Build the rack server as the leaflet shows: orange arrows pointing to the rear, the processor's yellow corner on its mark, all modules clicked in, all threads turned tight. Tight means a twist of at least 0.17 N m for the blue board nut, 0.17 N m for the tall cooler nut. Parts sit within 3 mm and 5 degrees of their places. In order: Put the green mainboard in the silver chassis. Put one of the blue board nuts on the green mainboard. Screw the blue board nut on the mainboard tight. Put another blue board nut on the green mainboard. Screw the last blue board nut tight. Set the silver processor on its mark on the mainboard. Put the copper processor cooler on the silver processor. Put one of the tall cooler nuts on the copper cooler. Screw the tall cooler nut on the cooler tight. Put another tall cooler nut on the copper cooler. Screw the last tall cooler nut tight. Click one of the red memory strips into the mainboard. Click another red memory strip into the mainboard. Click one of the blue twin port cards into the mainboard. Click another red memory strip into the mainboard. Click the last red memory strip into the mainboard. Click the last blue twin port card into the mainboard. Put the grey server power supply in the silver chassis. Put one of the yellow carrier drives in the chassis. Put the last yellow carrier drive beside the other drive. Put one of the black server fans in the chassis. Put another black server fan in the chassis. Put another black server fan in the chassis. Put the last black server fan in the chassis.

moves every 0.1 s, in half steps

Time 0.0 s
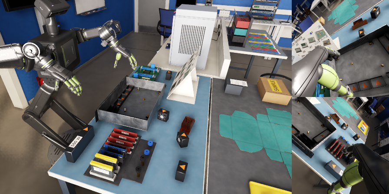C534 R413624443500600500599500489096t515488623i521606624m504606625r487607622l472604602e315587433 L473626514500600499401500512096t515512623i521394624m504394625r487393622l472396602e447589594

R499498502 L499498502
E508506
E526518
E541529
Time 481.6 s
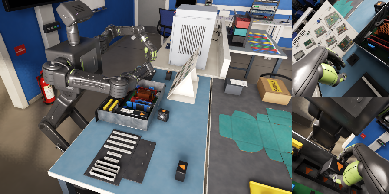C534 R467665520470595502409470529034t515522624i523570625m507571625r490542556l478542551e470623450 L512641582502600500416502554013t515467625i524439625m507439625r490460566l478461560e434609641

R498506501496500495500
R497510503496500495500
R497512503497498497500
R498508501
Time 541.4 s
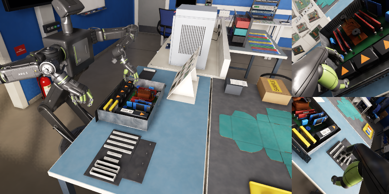C534 R427641441502600499600498497047t515516625i524578626m507577626r490540566l478539559e328607437 L477670552494600499405494530047t515484624i524422626m506423626r490459564l479460559e477604633

L503456530499502498500r500500502
L507454555499506498500
L508456577499508498500r500501501e455478596
L511462593499510498500e437488612
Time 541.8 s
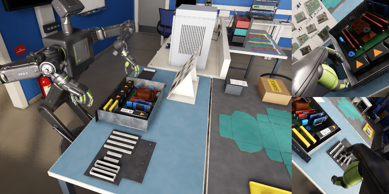C534 R427641441502600499600498497047t515516625i524578626m507577626r490540566l478539559e328607437 L479660565495600499406496534047t515484624i524422626m506423626r490460565l479460559e470600647

L512466603501510497500e422502617
L512468605501510497500e408512613
L512468605499510498500e395522605
L512470605499510498500e388526590
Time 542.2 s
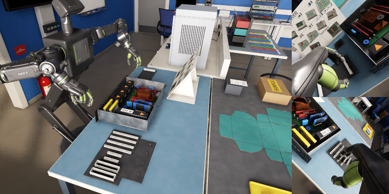C534 R427641441502600499600498497047t515516625i524578626m507577626r490540566l478539559e328607437 L482653588497600499409498541047t515484624i524422626m506423626r490460566l479460559e450602672

L514468605499510498500
L514468605501510497500
L514470605501510497500
L516470604501510497500
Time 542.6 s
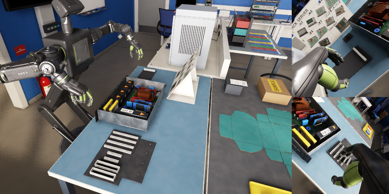C534 R427641441502600499600498497047t515516625i524578626m507577626r490540566l478539559e328607437 L485647611499600499412500548047t515484624i524422626m506423626r490460566l479460559e426610686

L515470600501510497500
L514472592501510497500
L511476574499508498500
L507484550499506498500
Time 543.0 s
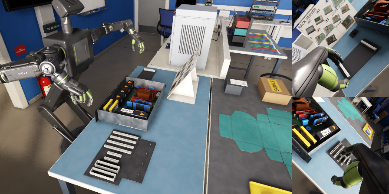C534 R427641441502600499600498497047t515516625i524578626m507577626r490540566l478539559e328607437 L488641629501600499415502553047t515484624i524422626m506423626r490460566l479460559e413616689

L505492528
L504496511
hold
hold
hold
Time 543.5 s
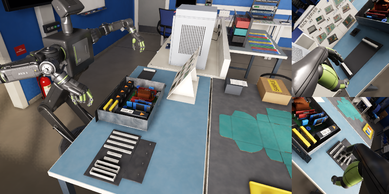C534 R427641441502600499600498497047t515516625i524578626m507577626r490540566l478539559e328607437 L488640632501600499416501554047t515484624i524422626m506423626r490460566l479460559e411617689

hold
hold
L501502497
hold
L501500497
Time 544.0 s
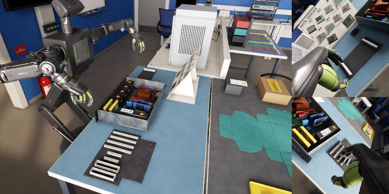C534 R427641441502600499600498497047t515516625i524578626m507577626r490540566l478539559e328607437 L488641631501600499416501554047t515484624i524422626m506423626r490460566l479460559e411617689

hold
hold
hold
hold
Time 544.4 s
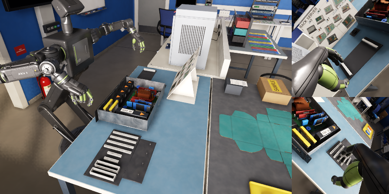C534 R427641441502600499600498497047t515516625i524578626m507577626r490540566l478539559e328607437 L488641631501600499416501554047t515484624i524422626m506423626r490460566l479460559e412617689

hold
hold
hold
hold
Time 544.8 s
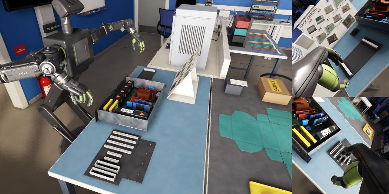C534 R427641441502600499600498497047t515516625i524578626m507577626r490540566l478539559e328607437 L488641631501600499416501554047t515484624i524422626m506423626r490460566l479460559e412617689

done
